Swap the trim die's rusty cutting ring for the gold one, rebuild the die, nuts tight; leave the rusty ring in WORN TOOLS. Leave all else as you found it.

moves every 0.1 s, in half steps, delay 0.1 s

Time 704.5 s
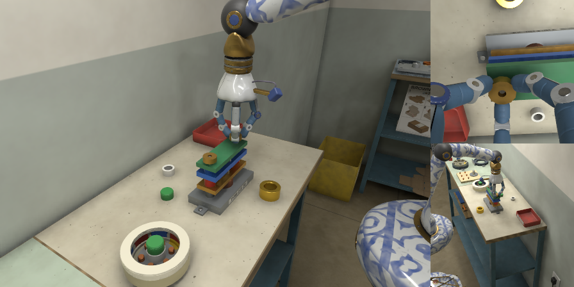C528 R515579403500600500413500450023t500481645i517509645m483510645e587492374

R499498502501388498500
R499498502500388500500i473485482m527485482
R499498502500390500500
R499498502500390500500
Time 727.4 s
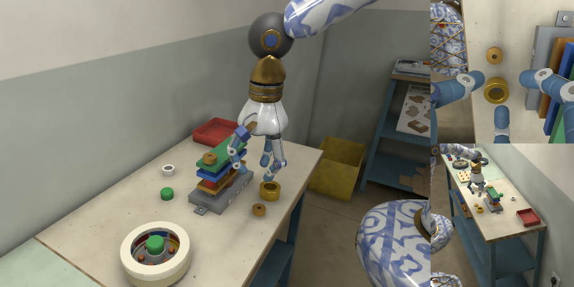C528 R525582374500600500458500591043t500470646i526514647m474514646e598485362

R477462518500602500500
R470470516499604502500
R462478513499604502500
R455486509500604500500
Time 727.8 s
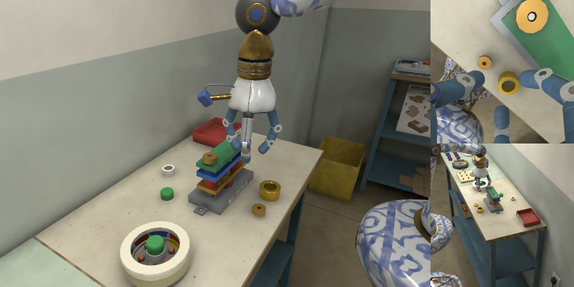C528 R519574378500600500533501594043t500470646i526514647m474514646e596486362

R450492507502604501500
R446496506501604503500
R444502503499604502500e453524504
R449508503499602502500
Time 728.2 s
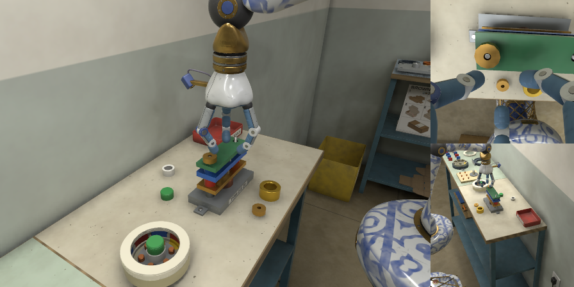C528 R508572379500600500590500544043t500470646i526514647m474514646e587490362

R460516502500596500500
R477522499500576500500e463520452
R492524499500556500500e465520418
R497518497501536503500e475518421
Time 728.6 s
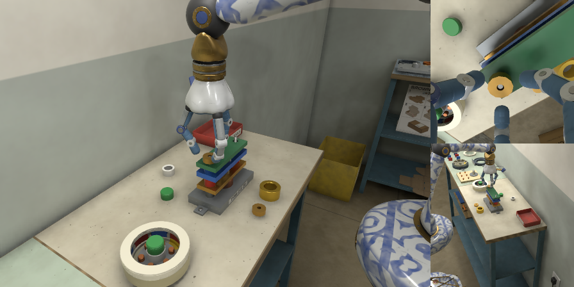C528 R501577379501600499598499481043t500470646i526514647m474514646e577495359

R501518503501516503500e486510458
R503516505502504501500
R501508504
hold
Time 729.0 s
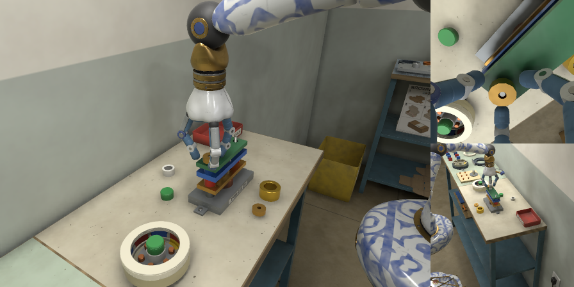C528 R500580379500600500595500470043t500470646i525514646m474514646e573497348

R500502500500500500500
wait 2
R502496501
R502494501t500504500i496498500m504498500
Rt500509500i496498500m508496500
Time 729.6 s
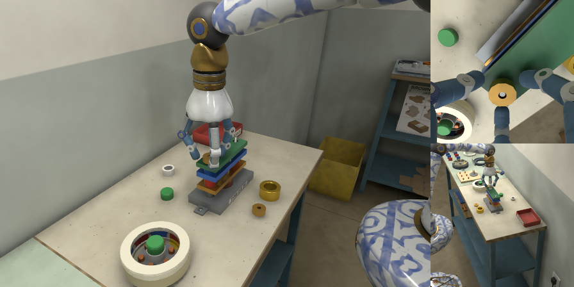C528 R500580379500600500595500470043t500470646i526514646m474514646e573497348

Rt500504500i496498500m504498500
Rt500504500i496498500m504498500
Rt500503500i496498500m503499500
Rt500502499i497499499m503499499
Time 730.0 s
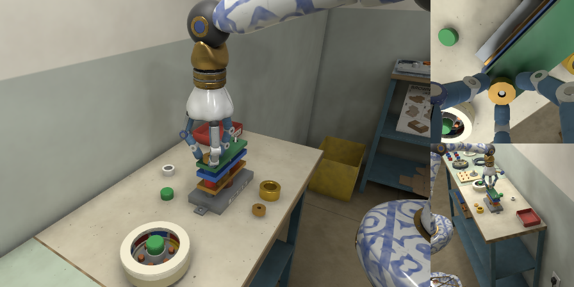C528 R500579379500600500595500470031t500477646i521512646m480512646e574497348

Rt500512495i485491492m516491492
Rt500518491i478487487m523487486
R500498500500486500500t500515493i482490490m519488489
R500498500500458500500t500517492i480489488m522487487
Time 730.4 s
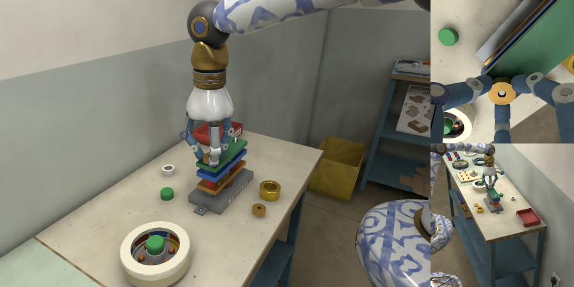C528 R500579379500600500595500470024t500480645i517510645m483510646e574497348

R500498500500430500500t500519490i478487485m525486484
R500498500500406500500i478486486
R502498501500394500500t500520489i476485484m527485482
R502498501500390500500t500523487i473484481m530483479
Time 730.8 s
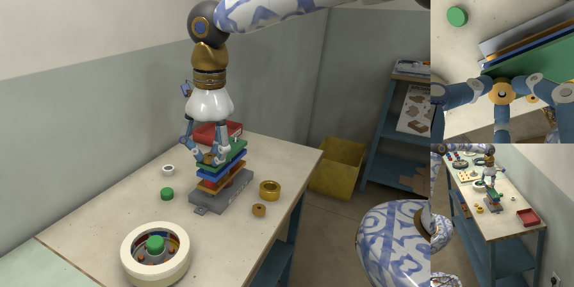C528 R500579379500600500598500517023t500481645i516510645m483510645e575496351

R500498500501388498500t500525485i471483478m532482476
R500496500501388498500m531483477
R502496501500390500500t500524486i471483479
R501496503500390500500t500524486i471482478m532482476
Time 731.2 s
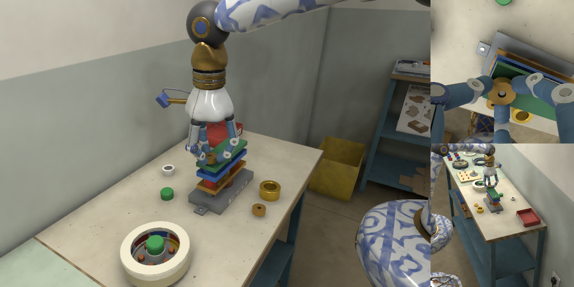C528 R500579379500600500554500584022t500481645i516510645m483510645e576496355

R501498503500388500500
R501498503500388500500
R501496503501390498500
R501496503501390498500
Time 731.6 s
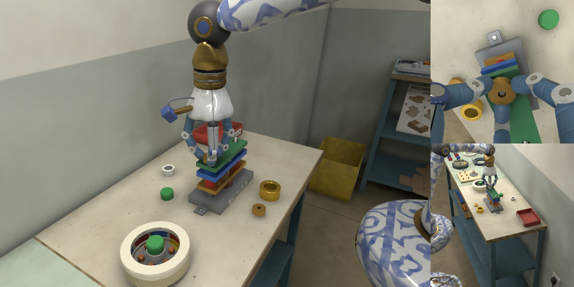C528 R500579379500600500474500596022t500481645i516509645m483510645e577495359

R501496503500390500500
R501496503500388500500
R499498502501390498500
R499498502501390498500
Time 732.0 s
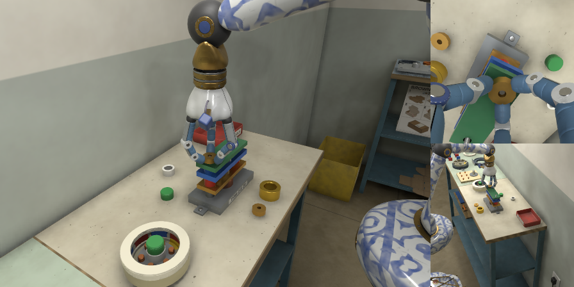C528 R501579379500600500411500546022t500481645i517509645m484510645e578495363

R501496503500388500500
R501496503500388500500
R499498502501390498500
R499498502501390498500
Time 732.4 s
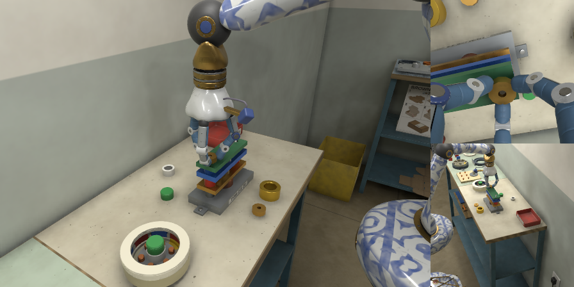C528 R501579379500600500406500465022t500481645i517509645m484510645e579495367

R499496502500388500500
R499496502500390500500i470483478m530481477
R499498502500390500500
R499498502500388500500
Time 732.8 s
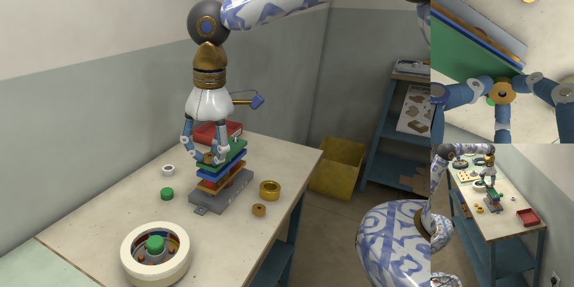C528 R501579379500600500462500407022t500481645i517509645m484510645e579495371

R499498502502388501500
R499498502503390499500
R499496502501390498500
R499498502501390498500
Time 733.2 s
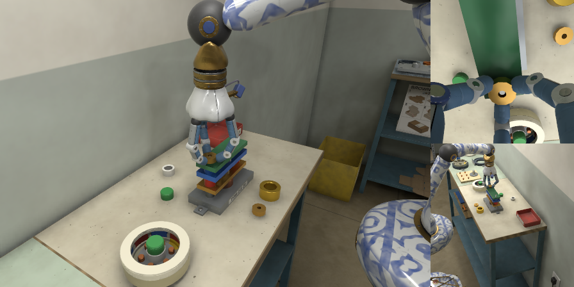C528 R501579379500600500543500410022t500481645i516510645m483509645e580496375

R499498502500388500500
R499498502500388500500
R499498502500406500500t500514493i483489490m519489489
R500498500501438498500t500501499i498499499m502499499e501514536
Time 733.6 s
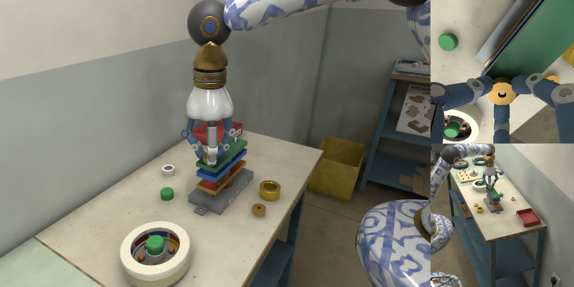C528 R501579379500600500596500471022t500481645i516510645m483509645e580497380

R500498500500468500500t500499500i501500500m500501500e501518542
Rt500499500i501501500m499501500
R500500500500498500500t500499500i502500500m500501500
Rt500498500i502501500m499501500
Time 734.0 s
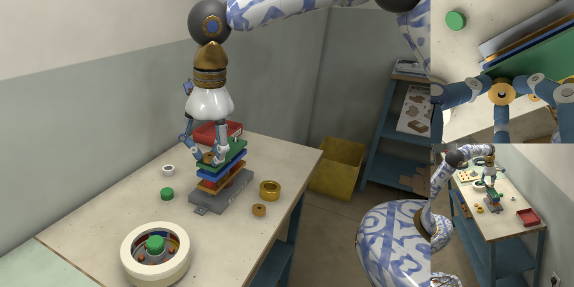C528 R501579379500600500600500501027t500479645i517511645m480511646e581500386

R500500500t500497500i503501500
Rt500498500i502501500m499501499
R500498500500514500500
R500498500500542500500t500498500i502501500m498502500
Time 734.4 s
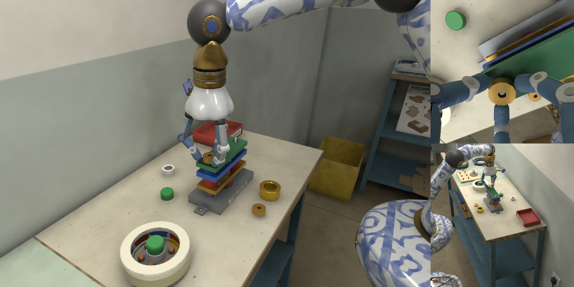C528 R501579379500600500600500501032t500476645i520512645m479511646e580500386

R500498500499570502500t500498501i503501501
R500498500499594502500t500497501
R501498498500606500500m499501501
R500498500500610500500i501500501m499501501
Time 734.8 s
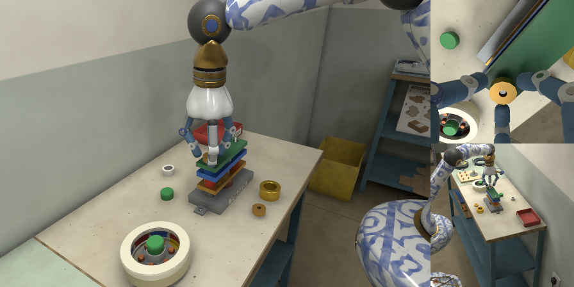C528 R501579379500600500589500455036t500474646i522513646m477513646e580498383

R500498500499610502500
R502500501499610502500i501500500
R500500500500610500500
R500498500500610500500
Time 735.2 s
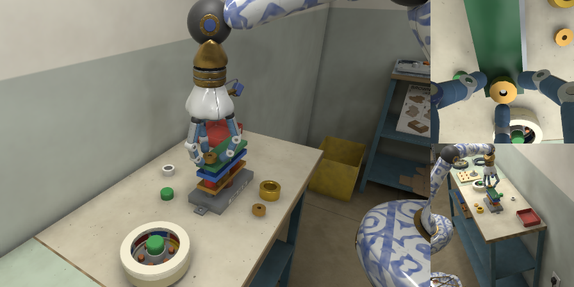C528 R501578379500600500527500404039t500473646i523514647m476514647e580496377

R500498500500612500500
R502500501499612502500
R500500500499610502500
R500498500500610500500
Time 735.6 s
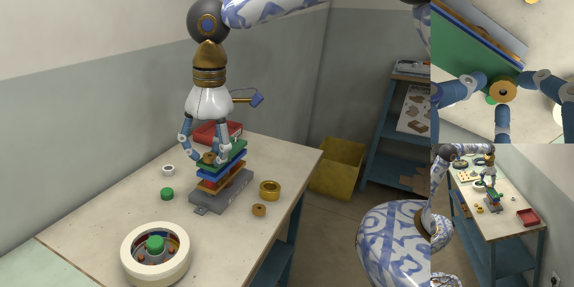C528 R501578379500600500447500415039t500473646i524514646m476514647e579496373

R500500500500610500500
R500500500499610502500
R500500500499612502500
R500498500499610502500
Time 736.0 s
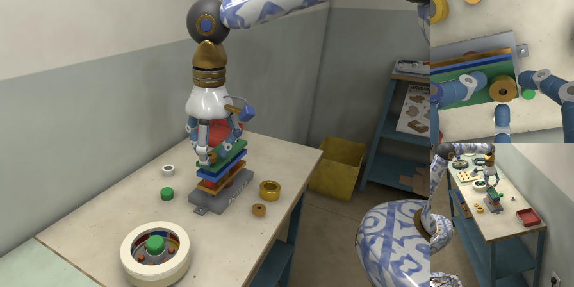C528 R501578379500600500402500482039t500473646i524514646m476514647e579495369

R500498500500610500500
R502500501500610500500
R500500500499610502500
R500498500499612502500
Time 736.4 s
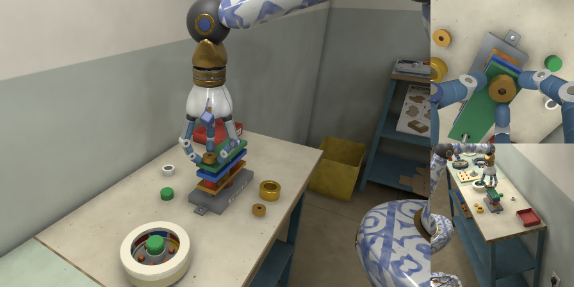C528 R501578379500600500420500560039t500473646i524514646m476514647e578495365

R500498500499610502500
R500500500500610500500
R502500501500610500500
R500500500500612500500
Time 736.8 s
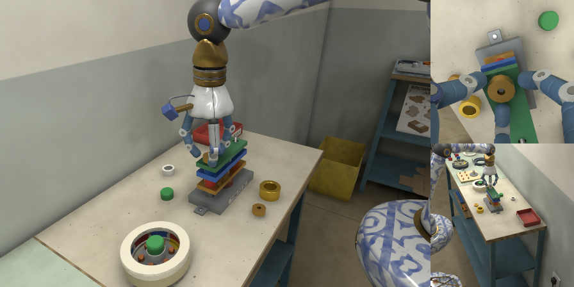C528 R500578379500600500490500600039t500473646i524514646m476514647e578495362

R500500500499610502500
R500500500499610502500
R500498500500610500500
R500500500500612500500
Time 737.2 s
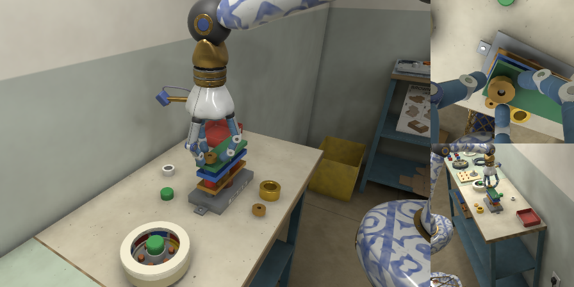C528 R500578379499600499567501574039t500473646i524514646m476514647e577495358

R500502500500610500500
R502502501500610500500
R500502500500594500500t500504500i496498500m504497500
R501502498500562500500e491508470
